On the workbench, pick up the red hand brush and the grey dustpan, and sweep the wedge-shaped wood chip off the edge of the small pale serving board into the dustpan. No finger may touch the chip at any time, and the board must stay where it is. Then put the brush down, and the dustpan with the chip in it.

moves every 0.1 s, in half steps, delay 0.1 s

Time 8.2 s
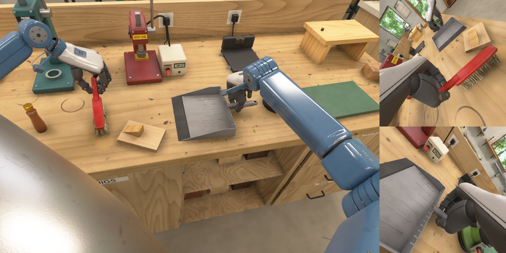C548 R560660427518598504477500597016t522547676i530584677m505583678r482582673l463577653e598597293 L417657436497599512403500478016t522454676i529417678m505418678r482420672l466431649e325624342

Rm501490495l502495497
Rl502496497
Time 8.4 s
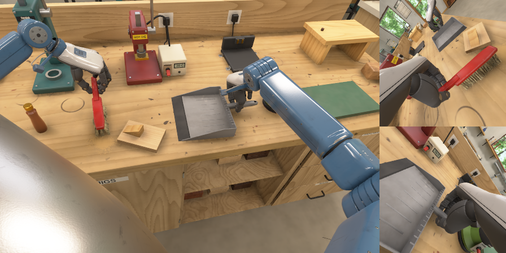C548 R560660427518598504477500597016t522547676i530585677m505583678r482582673l465572651e598597293 L417657436497599512403500478016t522454676i529417678m505418678r482420672l466431649e325624342

Rl502497497
hold
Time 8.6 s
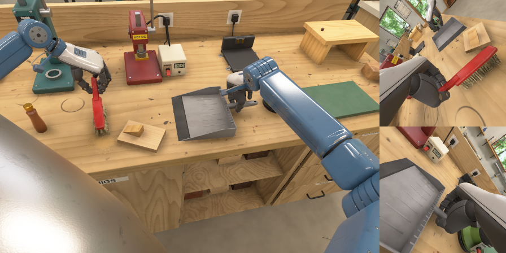C548 R560660427518598504478500597016t522547676i530584677m505583678r482582673l467568648e598597293 L417657436497599512403500478016t522454676i529417678m505418678r482420672l466431649e325624342

hold
hold
R502490498498500506500 L500478498494500500500
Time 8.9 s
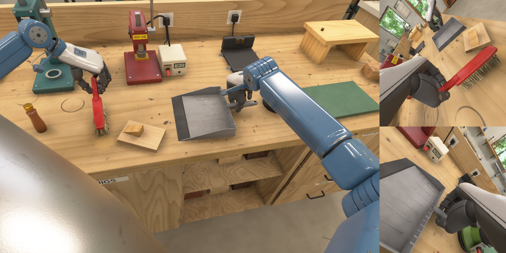C548 R560660427518598504478500597016t522547676i530585677m505583678r482582673l467568647e598597293 L417657436497599512403500478016t522454676i529417678m505418678r482420672l466431649e325624342

R504484498497500512500 L502460498490500497500
R506474498497500520500 L510444495486506497500
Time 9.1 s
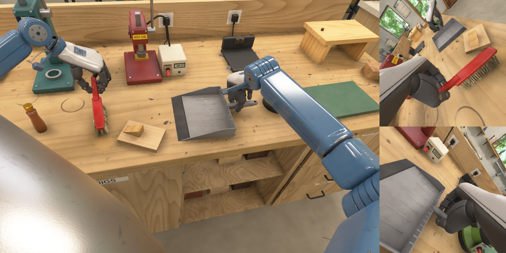C548 R560659427514599503477501597016t523547676i530585677m505583677r482582672l467568647e598597293 L417654436498600508403500478016t523454676i529416678m505419677r483421672l466431649e325623344

R506470492495502524500 L523442485486516497500
R504470462497506522500 L538454476490526497500
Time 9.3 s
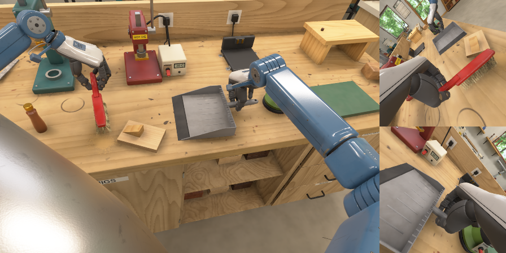C548 R560657427507600501478501597016t523547676i530585678m505583677r483581672l467568647e599596292 L420649434499600504402499483016t523454676i529416678m505419677r483421672l466431649e325620349

R500478428499512516500l500498498e535504446 L548476469496532500500
R500486400499518510500l501497497 L554490463498534500500
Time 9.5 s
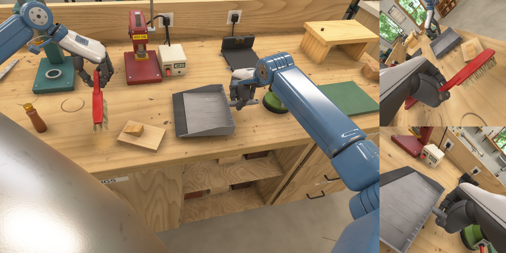C548 R560654418501600501483500599016t523547676i530585678m505583677r483581672l468566646e603597286 L426646431499600503400499497015t523454676i529416678m505419677r483421672l466431649e327618353

R499488390500520506500l501496497 L554490463498536500500
R497492388498520504500 L554492463498536500500e544510541
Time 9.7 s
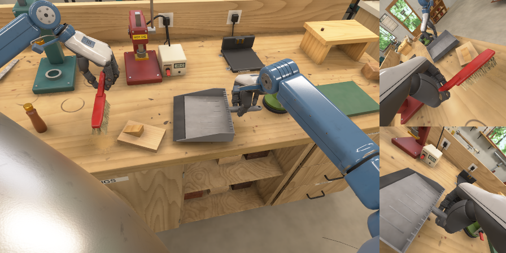C548 R559654410500600501489499599016t523547676i530585678m505583677r483580672l468564644e608598277 L430646428499600503400499507015t523454676i529416678m505419677r483421672l466431649e330618357

R495494389498520504500l500500501 L552492467498536500500
R495494391498520504500l499503503 L550492469498534498500
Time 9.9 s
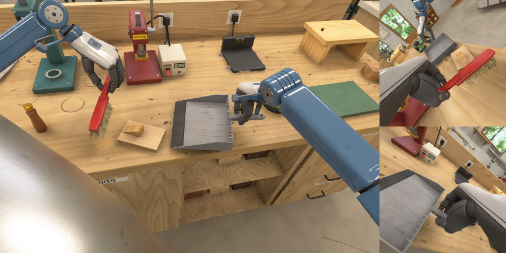C548 R559653399500600501496499600016t523547676i530585678m505583677r483580672l469563643e611599268 L436645425499600503402499520015t523454676i529416678m505419677r483422672l466431649e334619360

R497496390498518504500e527504424 L546492471498530498500
R497494390496518504500e525498425 L536494476498522500500
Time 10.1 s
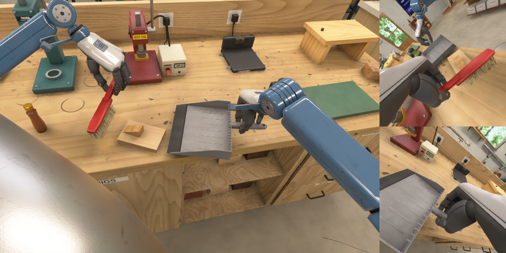C548 R558653388499600502503498600016t523547676i530585678m505583677r483581672l468564645e614600259 L440645422500600503405499530015t523454676i529416678m505419677r483421672l466431649e338620364

R497494390496520504500e521500425 L523494483498514500500
R496494396498518504500l498504502e516498429 L511494491
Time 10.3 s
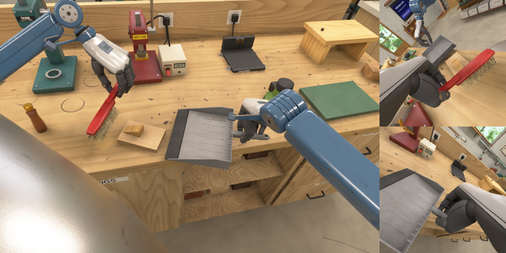C548 R558652377499600502510499599016t523547676i530585678m505583677r483581672l468564645e617600251 L443645421500600503407499536015t523454676i529416678m505419677r483422672l466431649e340620365

R496496406498516504500l498506503 L504498494496502500500
R496496428498512504500l497508504
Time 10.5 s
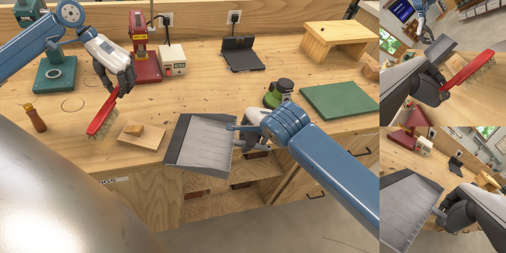C548 R558652367498600502516498599016t522547676i530585678m505583677r482581672l468565645e618600243 L444645420500600502407499537015t523454676i529416678m505419677r483422672l466431649e340620366

R497496452496508504500l497508504 L500496498
R499498476 L500496498498500500500
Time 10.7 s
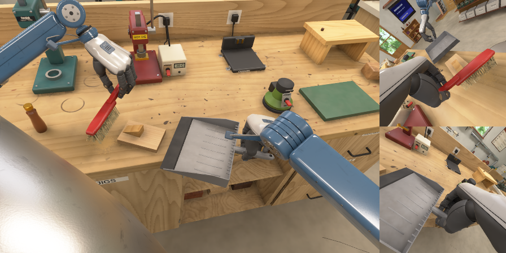C548 R557652361497600501520499598016t522547676i531585678m505583677r482582672l467569647e619600239 L444645420500600502407500537015t523454676i529416678m505419677r483422672l466431649e341620366

R501496490l498504502
hold
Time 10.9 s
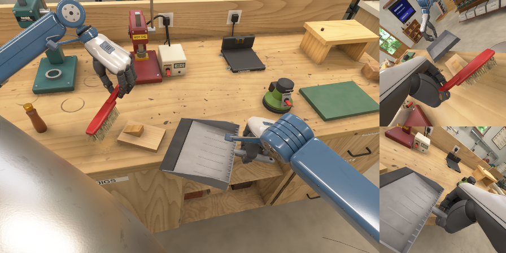C548 R557652361497600501520500598016t522547676i531585678m505583677r482582672l467569647e619599239 L444645420500600501407500537015t523454676i529416678m505419677r483422672l466431649e341620366

R500496498500500502500
hold
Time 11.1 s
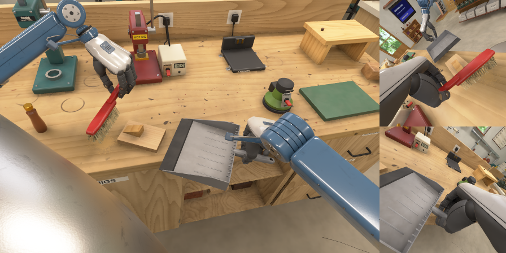C548 R557652361497600500520500598016t522547676i531585678m505583677r482582672l467569647e619599239 L444645420500600502407500537015t523454676i529416678m505419677r483422672l466431649e341620366

hold
L498496496
R498498498
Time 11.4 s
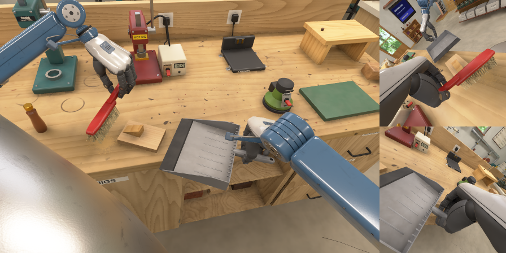C548 R557652361497600500520500598016t522547676i531585678m505583677r482582672l467569647e619599239 L444645420500600502407500537015t523454676i529416678m505419677r483422672l466431649e341620366

R498498498502500504500
hold
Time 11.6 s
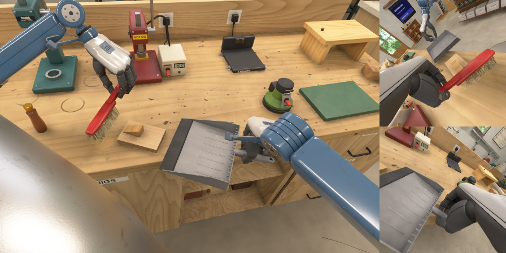C548 R557652361497600500520500598016t522547676i531585678m505583677r482582672l467569647e619600239 L443645420500600502407500537015t523454676i529416678m505419677r483422672l466431649e341620366

hold
hold
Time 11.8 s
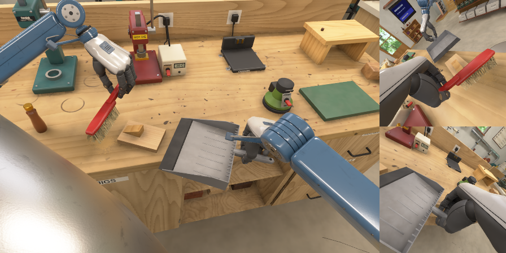C548 R557652361496600500520500598016t522547676i531585678m505583677r482582672l467569647e619600239 L443645420500600502407500537015t523454676i529416678m505419677r483422672l466431649e341620366

Le498490508
Le481466515
Le469446518
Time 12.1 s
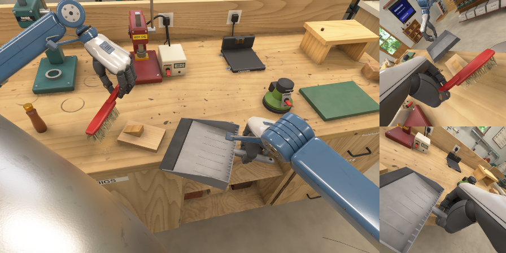C548 R557652361496600500520500598016t522547676i531585678m505583677r482582672l467569647e619600239 L444645420500600501407500537015t523454676i529416678m505419677r483422672l466431649e338617367

Le469440520
L500496496e467434520
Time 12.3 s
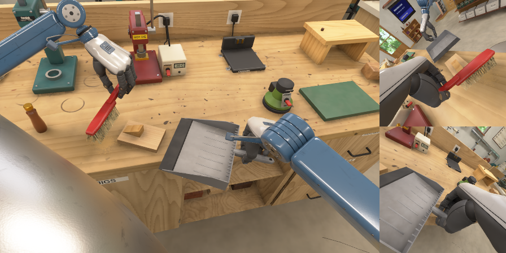C548 R557652361496600500520500598016t522547676i531585678m505583677r482582672l467569647e619600239 L444645420500600502407499537015t523454676i529416678m505419677r483422672l466431649e335611368

Le471434520
Le477442517
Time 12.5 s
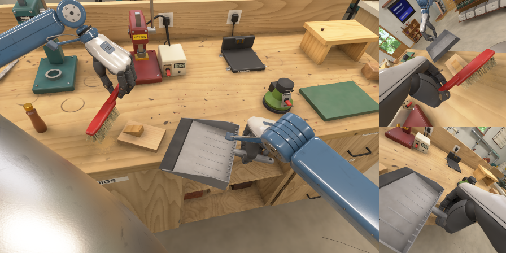C548 R557652361496600500520500598016t522547676i531585678m505583677r482582672l467569647e619600239 L444645420500600502407499537015t523454676i529416678m505419677r483422672l466431649e331604370

Le481446515
Le485448515
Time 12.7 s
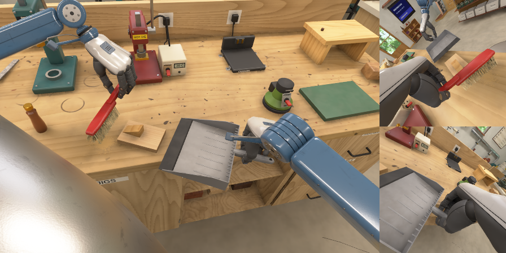C548 R557652361496600500520500598016t522547676i531585678m505583677r482582672l467569647e619599239 L443645420500600502407499537015t523454676i529416678m505419677r483422672l466431649e329598372

Le489452515
Le491456513
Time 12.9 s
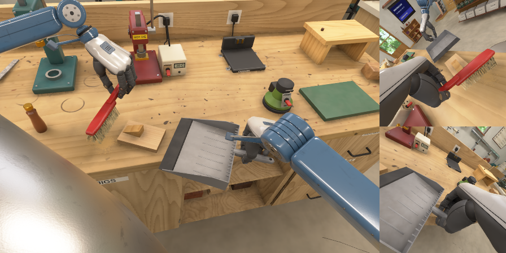C548 R557652361496600500520500598016t522547676i531585678m505583677r482582672l467569647e619600239 L443645420500600502407499537015t523454676i529416678m505419677r483422672l466431649e327592373

Le495460514
L500496496e495462512
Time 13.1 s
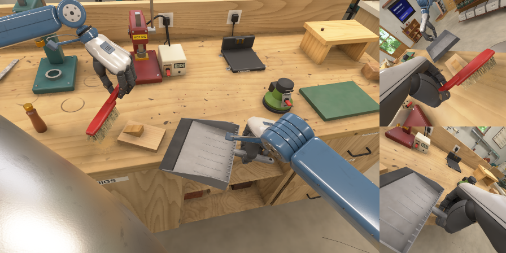C548 R557652361496600500520500598016t522547676i531585678m505583677r482582672l467569647e619600239 L443645420500600502407499537015t523454676i529416678m505419677r483422672l466431649e326587374

Le497466512
Le499468512
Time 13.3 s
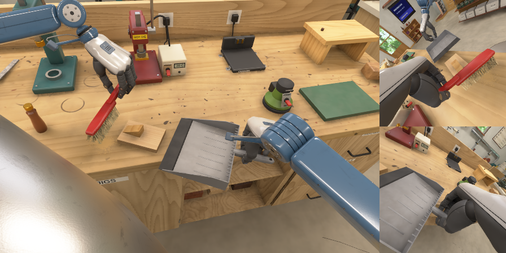C548 R557652361496600500520500598016t522547676i531585678m505583677r482582672l467569647e619600239 L443645420500600502407499537015t523454676i529416678m505419677r483422672l466431649e325583375

Le501470512
Le501474510
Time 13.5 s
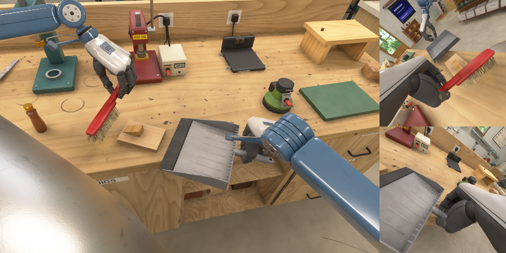C548 R557652361496600500520500598016t522547676i531585678m505583677r482582672l467569647e619600239 L443645420500600502407499537015t523454676i529416678m505419677r483422672l466431649e325579376

Le503476510
hold
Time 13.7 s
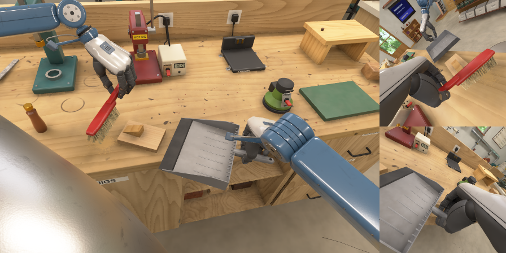C548 R557652361496600500520500598016t522547676i531585678m505583677r482582672l467569647e619600239 L443645420500600502407499537015t523454676i529416678m505419677r483422672l466431649e324576376

Le507492508
hold
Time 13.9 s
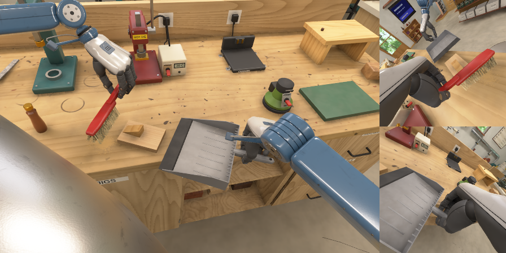C548 R557652361496600500520500598016t522547676i531585678m505583677r482582672l467569647e619600239 L443645420500600502407500537015t523454676i529416678m505419677r483422672l466431649e324575376

hold
hold
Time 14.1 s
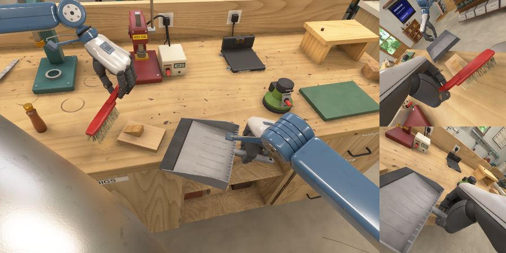C548 R557652361496600500520500598016t522547676i531585678m505583677r482582672l467569647e619599239 L443645420500600502407500537015t523454676i529416678m505419677r483422672l466431649e324574377

R488504501502500500500
R474512506504498496500 L502496496
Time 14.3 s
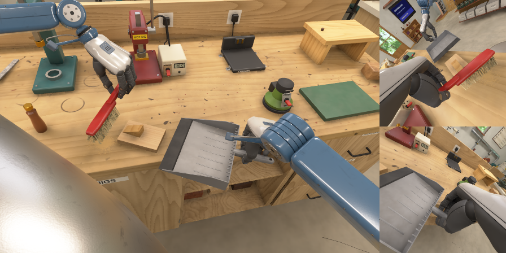C548 R557653362497600501520500598016t522547676i531585678m505583677r482582672l467569647e619600239 L443645420500600502407500537015t523454676i529416678m505419677r483422672l466431649e324574377

R461520510504498494500 L512510493498502500500
R461522510502498492500 L525522492500504502500
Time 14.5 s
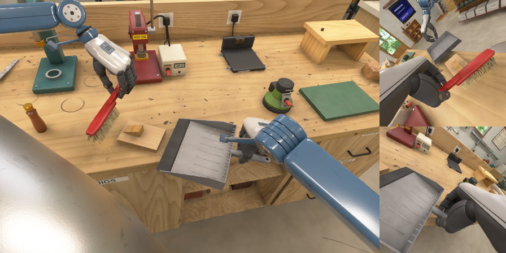C548 R553655363499600502519498598016t522547676i531585678m505583677r482582672l467569647e617603242 L444645420501600502407500537015t523454676i529416678m505419677r483422672l466431649e325575377

R472520506500498492500 L539526488500504502500
R484514503500498492500 L549518487500504502500
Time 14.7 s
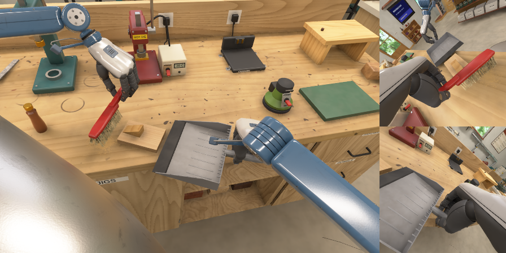C548 R550658364503600502518498598016t522547676i531585678m505583677r482582672l467570647e615606246 L448649419500600502408499539015t523454676i529416678m505419677r483422672l466431649e328578379

R492508500500500494500 L553506483
R492506498498500496500e493502524 L551498481
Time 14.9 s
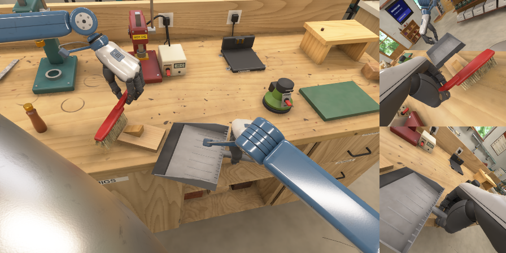C548 R549659364506600502518497598016t522547676i531585678m505583677r482582672l466570647e614607248 L453651418499600502408499540015t523454676i529416678m505419677r483422672l466431649e332581381

Rl502494498e497498518 L549494481
R500498498500500498500l503491496 L549496481
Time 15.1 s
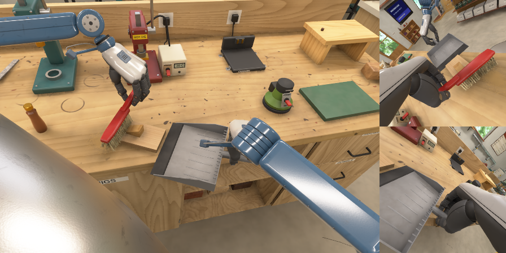C548 R549659364507600501518498598016t522547676i531585678m505583677r482582672l466570648e614606249 L458650416499600502408498540015t523454676i529416678m505419677r483422672l466431649e335584383

L551496483
Rl500499499 L551496483
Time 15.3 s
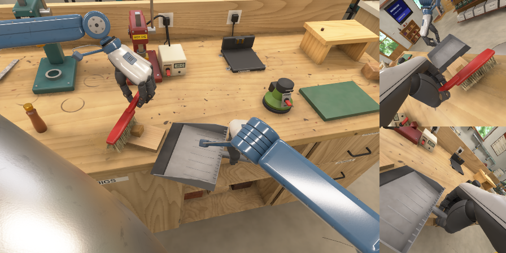C548 R549659364507600501518498598016t522547676i531585678m505583677r482582672l469563644e614606249 L465650415499600502408498540015t523454676i529417678m505419677r483421672l466431649e338586385

R500498496l499503501 L553496483500500498500
L551496483
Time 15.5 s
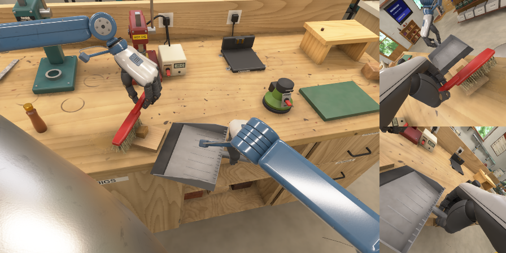C548 R549659364507600501518498598016t522547676i531585678m505583677r482582672l468564645e614606249 L469650414499600502408498540015t523454676i529417678m505419677r483421672l466431649e342588387

L551496481
L551496481e545516521
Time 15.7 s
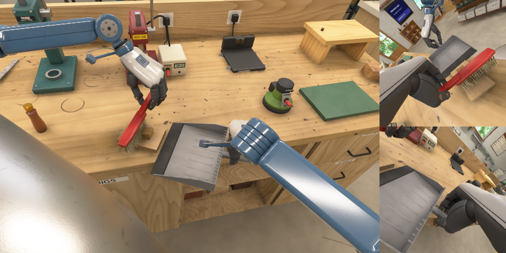C548 R549659364507600501518498598016t522547676i531585678m505583677r482582672l468566645e614606249 L474650412499600502408499540015t523454676i529417678m505419677r483421672l466431649e346590388

L551496483
L551496483
